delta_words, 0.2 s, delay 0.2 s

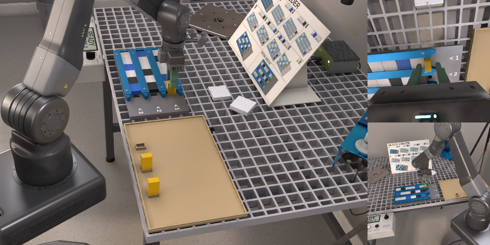R 15 845 1240, 0 100 0, 25 0 -97, 34. Camera 1771, 4 63 77, 100 -6 0

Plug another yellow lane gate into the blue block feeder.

R left 10 up 19 near 61
